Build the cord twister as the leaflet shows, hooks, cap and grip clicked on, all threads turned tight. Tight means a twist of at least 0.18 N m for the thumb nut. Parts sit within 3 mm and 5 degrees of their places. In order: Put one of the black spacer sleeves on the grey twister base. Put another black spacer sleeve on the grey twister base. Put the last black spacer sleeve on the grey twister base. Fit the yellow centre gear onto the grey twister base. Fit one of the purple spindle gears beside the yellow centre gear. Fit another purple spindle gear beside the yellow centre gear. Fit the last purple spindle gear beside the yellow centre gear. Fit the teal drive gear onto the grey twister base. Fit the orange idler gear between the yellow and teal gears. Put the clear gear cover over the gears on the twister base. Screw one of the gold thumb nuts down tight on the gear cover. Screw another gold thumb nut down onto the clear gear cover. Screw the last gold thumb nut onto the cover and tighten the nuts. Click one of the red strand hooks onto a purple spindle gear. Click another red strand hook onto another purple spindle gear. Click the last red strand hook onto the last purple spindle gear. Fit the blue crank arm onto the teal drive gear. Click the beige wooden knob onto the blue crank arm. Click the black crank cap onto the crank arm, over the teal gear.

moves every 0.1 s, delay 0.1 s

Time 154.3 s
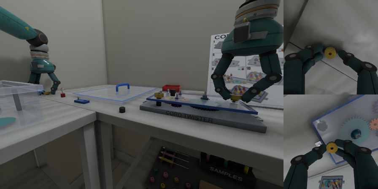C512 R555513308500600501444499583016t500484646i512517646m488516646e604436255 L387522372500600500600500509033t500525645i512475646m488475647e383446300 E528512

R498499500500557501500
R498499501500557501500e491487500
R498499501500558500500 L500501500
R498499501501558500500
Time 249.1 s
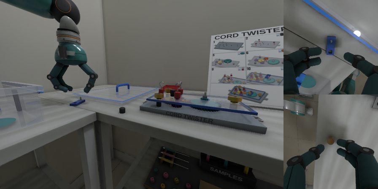C512 R575513270500600500528500596027t500477646i512521647m488521647e626442217 L444515336499600500600501502043t500534633i512474631m488473631e382442297 E528512

Lt500496500m500501500
Lt500504503i500502499m500502499
Lt500497500i500501500m500501500
L500502500m500501500
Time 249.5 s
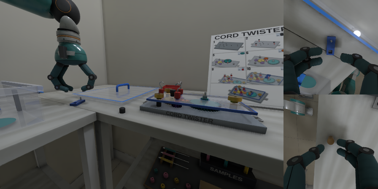C512 R575513270500600500528500596027t500477646i512521647m488521647e626442217 L444515336499600500600501502035t500528630i512476631m488476631e382442297 E528512

L500506500i500499500m500499500
L500509500
L499509500
L499509499
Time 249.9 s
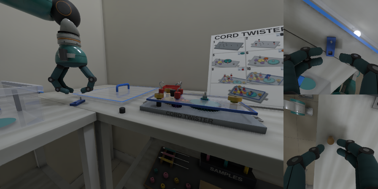C512 R575513270500600500528500596027t500477646i512521647m488521647e626442217 L444517336500600500600500502032t500525629i512476631m488476630e383442297 E528512

L499509499500501500500
L500509500
L500509500
L500509500
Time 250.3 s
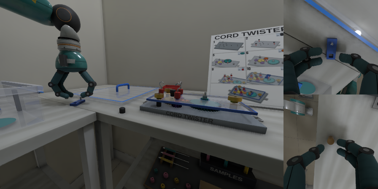C512 R575513270500600500528500596027t500477646i512521647m488521647e626442217 L444521335499600500600501501032t500525629i512476631m488476630e383443298 E528512

L500509500
L500509500
L500509500
L500507500
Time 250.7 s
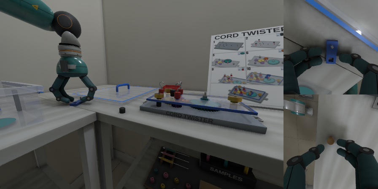C512 R575513270500600500528500596027t500477646i512521647m488521647e626442217 L444525335500600499600500501032t500525629i512476631m488476630e383443299 E528512

L500504500
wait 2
Lt500496501i500504501m500504501
L500502500
Li500504501m500504501
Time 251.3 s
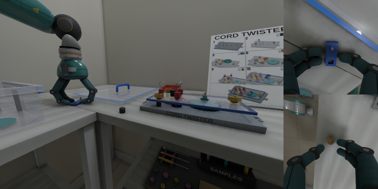C512 R575513270500600500528500596027t500477646i512521647m488521647e626442217 L444527336500600500600500501031t500524629i512476630m488476630e383444300 E528512

Lt500497500i500505500m500505500
Li500505500m500505500
Lt500498500i500505500m500505500
Lt500497500i500504500m500505500
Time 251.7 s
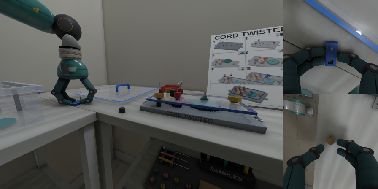C512 R575513270500600500528500596027t500477646i512521647m488521647e626442217 L444526336500600500600500501022t500520629i512482630m488482630e383444300 E528512

Lt500502500i500500501m500500501
Lt500500499i500501500m500501500
Lt500497499i500502499m500502499
Lt500495498
Li500502499m500502499
Lt500495498i500504499m500504499
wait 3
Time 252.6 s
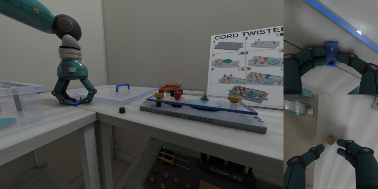C512 R575513270500600500528500596027t500477646i512521647m488521647e626442217 L444527336499600500600501501018t500519628i512484630m488484630e384444300 E528512

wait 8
L500498500
L501493499
L505483500500496500500
L510473500500488500500
L516464501500479500500
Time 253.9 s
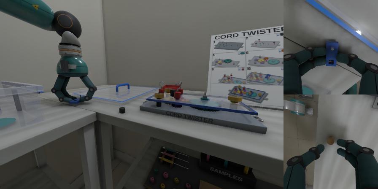C512 R575513270500600500528500596027t500477646i512521647m488521647e626442217 L445522335499600500600501505018t500519629i512484630m488484630e384443299 E528512

L522457501500472500500
L532457500500467500500
L542466499499465500500
L549478500499465501500
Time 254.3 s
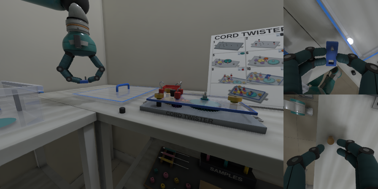C512 R575513270500600500528500596027t500477646i512521647m488521647e626442217 L454506335500600500591500540018t500519629i512484630m488484630e386445304 E528512

L554488500500465501500e542522550
L557495499500465501500e549517546
L557498497500464500500
L556501494500464500500
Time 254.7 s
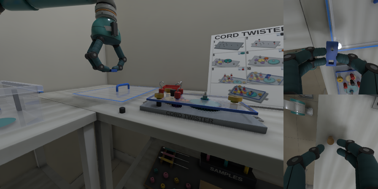C512 R575513270500600500528500596027t500477646i512521647m488521647e626442217 L476499335499600500560500580018t500519629i512484630m488484630e404454325 E528512

L555501491500465501500
L555501488500465501500
L554501485501464500500
L553501482501464500500e553497510
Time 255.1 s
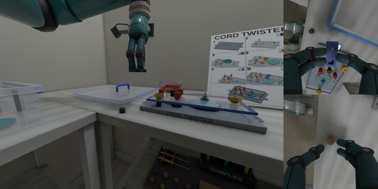C512 R575513270500600500528500596027t500477646i512521647m488521647e626442217 L500500331499600499512501599018t500519629i512484630m488484630e428458336 E528512

L552502479501465500500
L551505478501465500500
L550511479500465500500
L545516482500464499500
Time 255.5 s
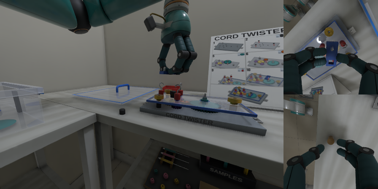C512 R575514270500600500528500596027t500477646i512521647m488521647e626442217 L522501322499600500461500592018t500519629i512484630m488484630e452458339 E528512

L535520485501465499500
R500500500 L523518489501470499500
L513513494500479499500
Re499500500 L508509496500486500500e505487497
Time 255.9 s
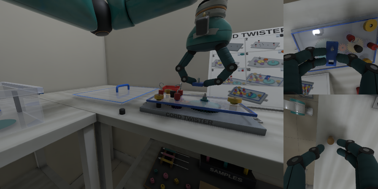C512 R575514270500600500528500596027t500477646i512521647m488521647e626442217 L538509315499600500422499563018t500519629i512484630m488484630e468461337 E528512

Re499501500 L505507498500489500500e501467495
L502502501e497473496
Le499489498
hold
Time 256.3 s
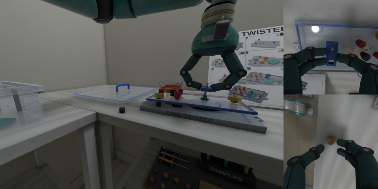C512 R575513270500600500528500596027t500477646i512521647m488521647e626441217 L541511314500600500413500549018t500519629i512484630m488484630e469451336 E528512

L500500500
hold
Lt500496499i500504498m500505498
R498502500 L500501498501500499500e499491498
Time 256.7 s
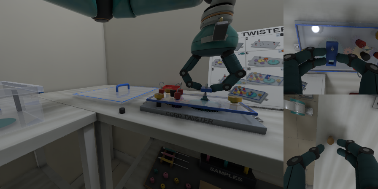C512 R575514270500600500528500596027t500477646i512521647m488521647e626442217 L540511314500600500413500550018t500519629i512484630m488484630e469451335 E528512

R495504499 L500503497502500497500e496481496
R495507499 L499503498e496482496
R497509500 L499502500e499492498
R500512500 L500505500e501497499
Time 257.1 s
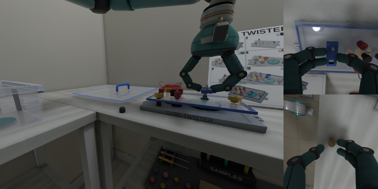C512 R574515270500600500528500596027t500477646i512521647m488521647e626442218 L540512314502600502413501550018t500520629i512485630m488485630e468445334 E528512

R501512500 L500509500e502498499
R500508500 L500509500e502499499
L500507500e502499499
L500507500e502499499
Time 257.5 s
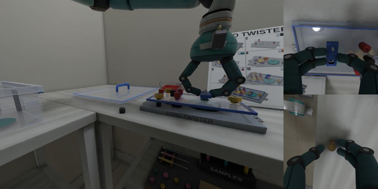C512 R574519270500600500528500596027t500477646i512521647m488521647e626443219 L540515314502600501413501550018t500520629i512485630m488485630e468445334 E528512

L500506500e501500500
L500505500e501501500
Le500500500
hold
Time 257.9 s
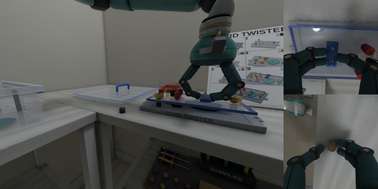C512 R574519270500600500528500596027t500477646i512521647m488521647e626443219 L541517313502600501413501550018t500520629i512485630m488485630e469444334 E528512

hold
Rt500503500i500497500m500497500 L500501500i500503499m500503499
Rt500506500i500494500m500495500 L500500500t500498500i500501500m500501500
Rm500495500 L500499500t500501500i500499500m500499500
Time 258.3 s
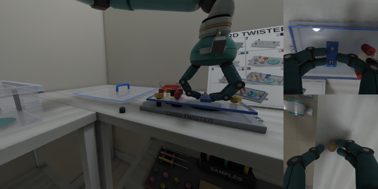C512 R574519270500600500528500596025t500479646i512520647m488520647e626443219 L541517313502600502413501550018t500520629i512485630m488485630e469444333 E528512

Rt500506500i500494500m500495500 L500497500t500502500i500498500m500498500
Rt500506500i500494500m500495500 L500492500t500503500i500497500m500497500
R500499500t500506500i500494500m500495500 L499486501500502500500
R497491503t500501500i500497500m500495500 L495478501500507500500i500497500m500497500
